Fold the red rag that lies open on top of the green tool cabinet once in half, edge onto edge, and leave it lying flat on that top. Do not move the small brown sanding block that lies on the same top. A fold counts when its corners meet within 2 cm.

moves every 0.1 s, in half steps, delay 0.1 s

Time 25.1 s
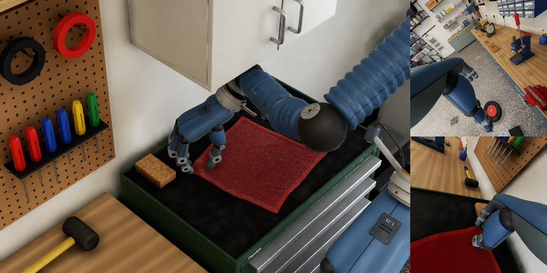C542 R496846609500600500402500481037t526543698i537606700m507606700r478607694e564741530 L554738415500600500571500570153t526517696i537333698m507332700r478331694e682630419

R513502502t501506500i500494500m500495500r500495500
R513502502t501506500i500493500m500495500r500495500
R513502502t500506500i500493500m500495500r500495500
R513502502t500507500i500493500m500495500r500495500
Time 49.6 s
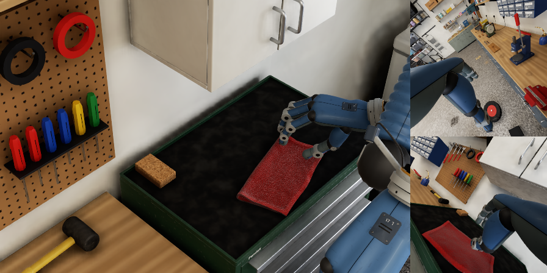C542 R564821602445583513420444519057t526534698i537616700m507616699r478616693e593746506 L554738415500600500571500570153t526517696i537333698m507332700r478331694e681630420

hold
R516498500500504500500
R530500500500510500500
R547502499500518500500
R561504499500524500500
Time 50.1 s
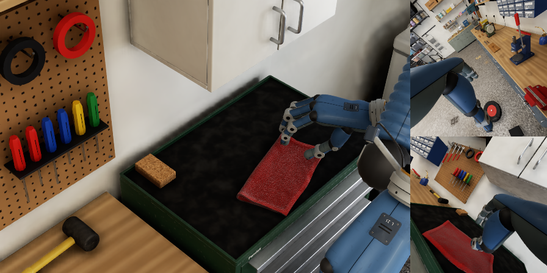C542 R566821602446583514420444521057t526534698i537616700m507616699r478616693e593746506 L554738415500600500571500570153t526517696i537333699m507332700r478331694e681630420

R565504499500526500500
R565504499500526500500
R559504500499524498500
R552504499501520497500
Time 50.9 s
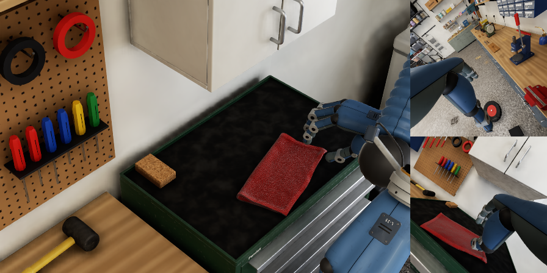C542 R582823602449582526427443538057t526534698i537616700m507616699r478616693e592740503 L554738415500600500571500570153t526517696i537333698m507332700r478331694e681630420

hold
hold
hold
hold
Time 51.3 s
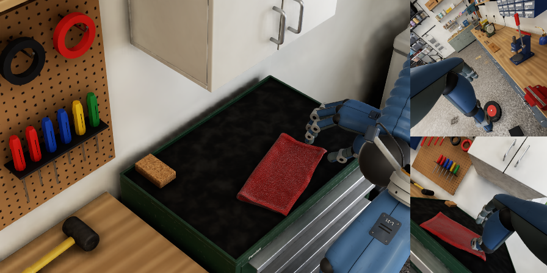C542 R583823603450583527427444539057t526534698i537616700m507616699r478616693e592740503 L554738415500600500571500570153t526517696i537333699m507332700r478331694e681630420

hold
hold
hold
hold
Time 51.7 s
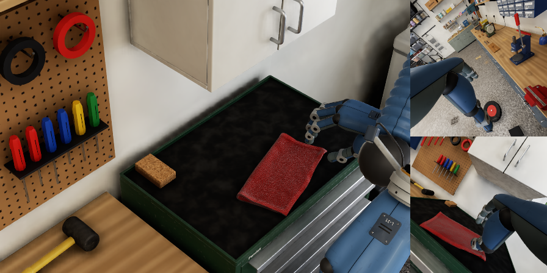C542 R583823603450583527427444539057t526534698i537616700m507616699r478616693e592740503 L554738415500600500571500570153t526517696i537333699m507332700r478331694e681630420

hold
hold
hold
hold
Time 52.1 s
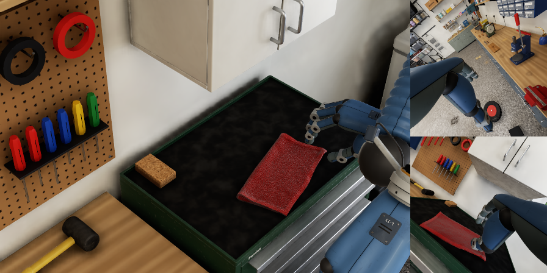C542 R583823603450583527427444539057t526534698i537616700m507616699r478616693e592740503 L554738415500600500571500570153t526517696i537333698m507332700r478331694e681630420

done
